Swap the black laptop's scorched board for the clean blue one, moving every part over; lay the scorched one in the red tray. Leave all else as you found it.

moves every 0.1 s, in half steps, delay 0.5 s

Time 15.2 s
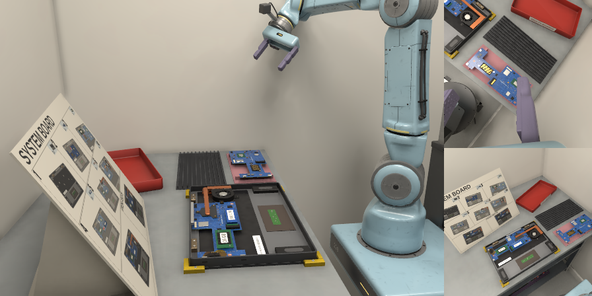C517 R522522535439570462425467558072e603490489

hold
R498500494505494503500
R496502487513486506500
R490506476525472513500
R486510465538458521500
R480516452550444526500
R480522446559434527500
R479526442563428526500
R481530441563426524500
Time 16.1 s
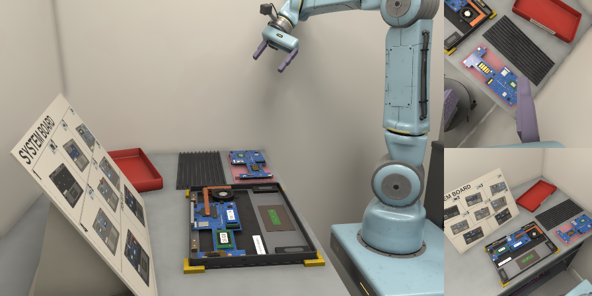C517 R521523532440571462421458545072e604490488

R481534441562424522500
R483536442559422520500
R483540442559420519500
R483542442558420517482
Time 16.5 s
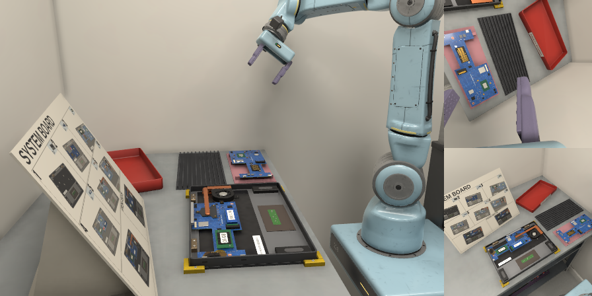C517 R517527522443574464423437492072e607490486

R486544444555418514500
R488548443554414510500
R488550443551412508500
R490550442549410507500
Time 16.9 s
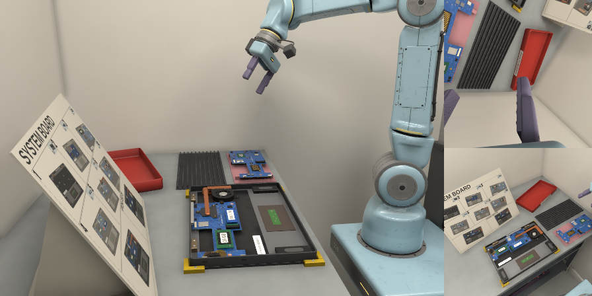C517 R512534509451581468460446426072e610490485

R490552444546410504500
R490554444542408501500
R492556444539406498500
R495558445536404494500
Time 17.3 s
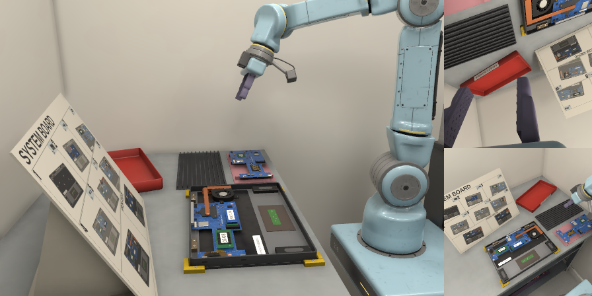C517 R509545496461589475522483404054e608490485

R496560444533404491500
R496560444530402488500
R500554449523410488500
R501550458517422488500
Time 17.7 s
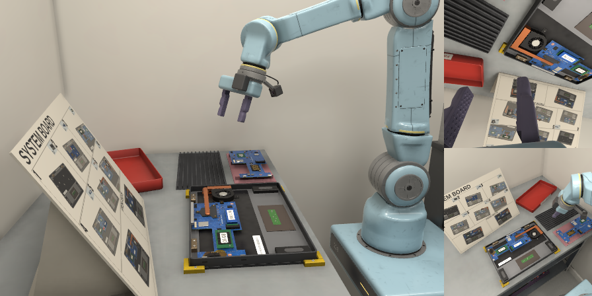C517 R507558482476596484585513448054e599490484

R502538468511440488500
R502524480508462491500
R503512489503480497500
R501504496501492497500
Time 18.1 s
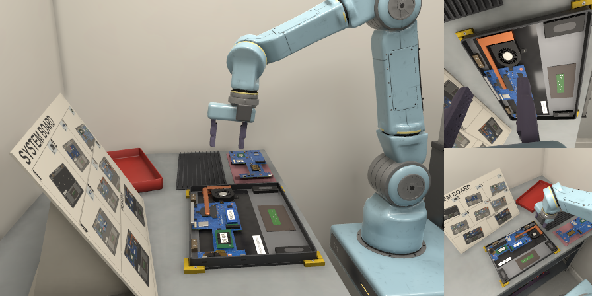C517 R506569471490599494599510513054e590491482

hold
hold
R500500500
R498510501
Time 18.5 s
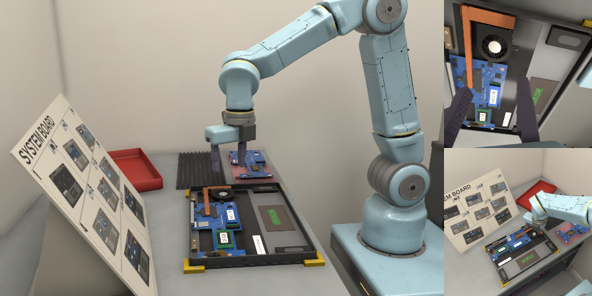C517 R507577465499600500586501551054e582493479

R499522503
R495534504
R493544504
R493550504
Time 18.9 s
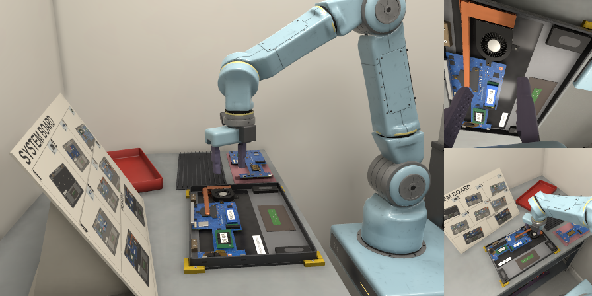C517 R507577465500600500585500553054e581493479

R495546504
R496536501
R498524501
R500516500
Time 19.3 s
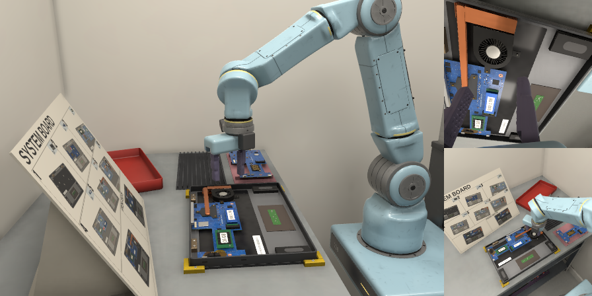C517 R506583465500600500585500552054e579493478

R498514501
R497508499
R497502499
hold
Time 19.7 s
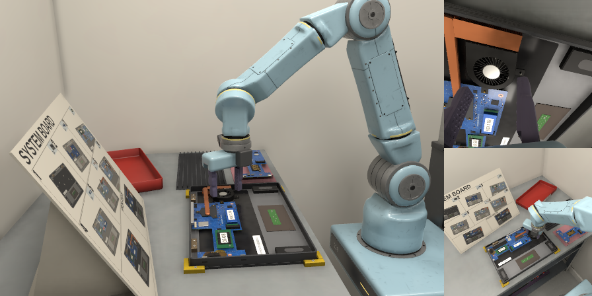C517 R505592466500600500585500552054e573495478

R500500500500500500488
hold
hold
hold
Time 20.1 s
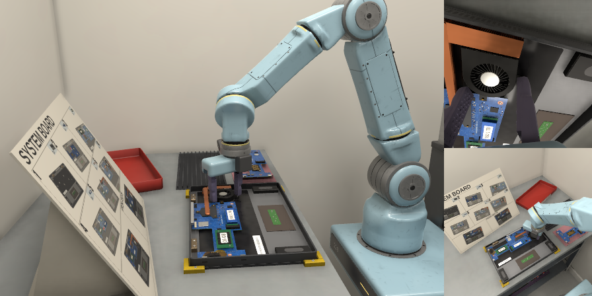C517 R505594466500600500585500552054e571496478

R500498500
R500494500
R498488501500500500490
R500480500
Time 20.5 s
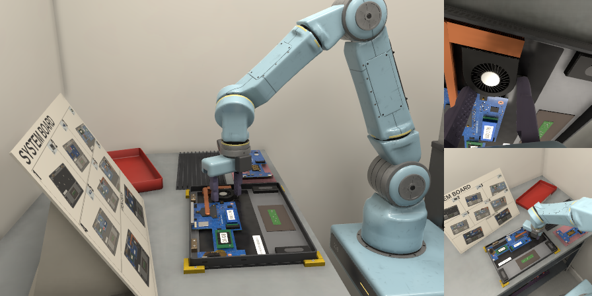C517 R505594466500600500585500552049e571496478

R500474500
R500474500
R500478500
R500486500
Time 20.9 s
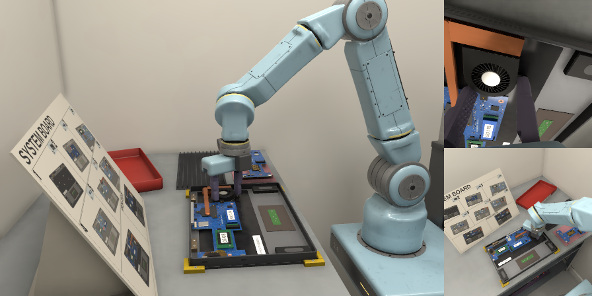C517 R505593466500600500585500552049e572496478

hold
hold
hold
R497498509500504500500
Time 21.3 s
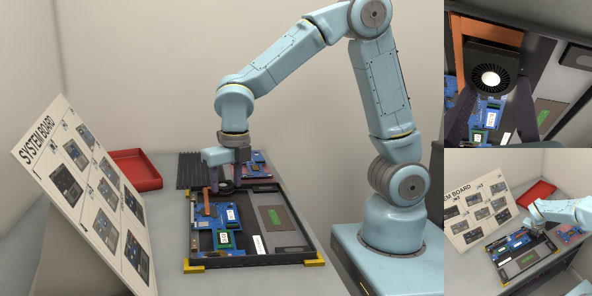C517 R504588466500600500585500552049e574495478

R492496521500510500500
R484494541500518500500
R476494556500526500500
R472498568500530500500
R471502573500532500500
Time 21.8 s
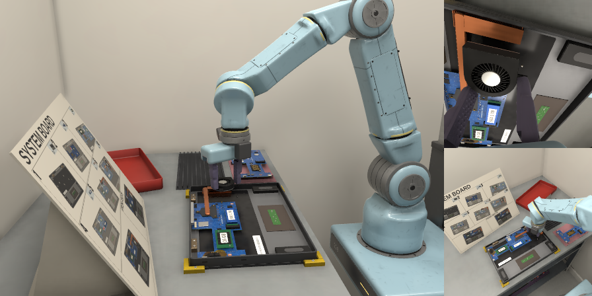C517 R504587466500600500585500552049e575495478

R469502573500534500500
R471506571500532500500
R476516556500526500500
R484524541500520500500
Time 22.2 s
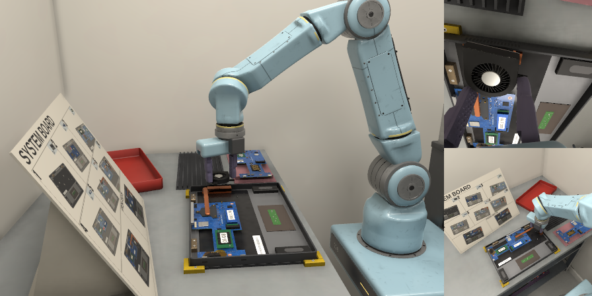C517 R501586474500600500591500541049e573495480

R492528521
R496528508
R500520500
R500512500
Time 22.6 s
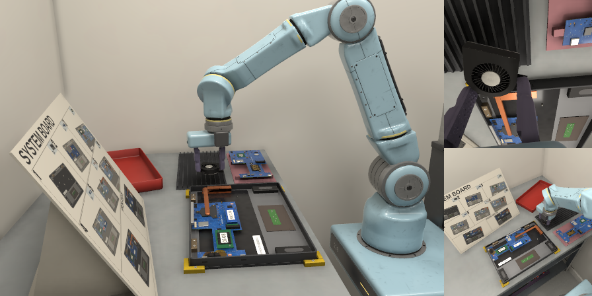C517 R495587490501600500599499517049e567497484

R500506500
hold
hold
R500500500500500500510
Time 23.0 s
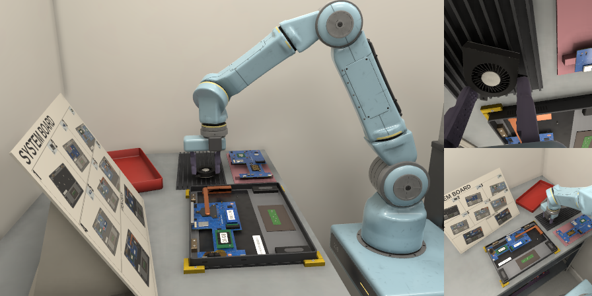C517 R492592496501600500600499508049e563500485

R500500500500500500506
hold
hold
hold
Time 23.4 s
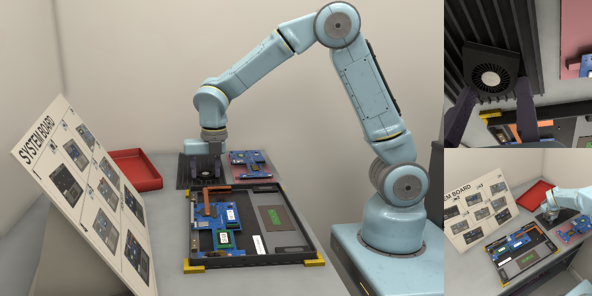C517 R492594496500600500600500508048e562500485

hold
hold
hold
R502492499
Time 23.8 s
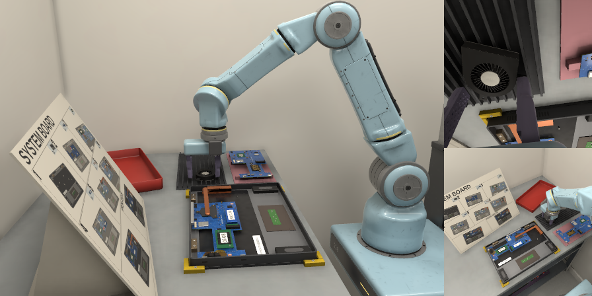C517 R492594496500600500600500508059e562500485

R504480499502500499500
R502462493504500501500
R498452482507500502500
R494466458520500502500
R492486431532500502463
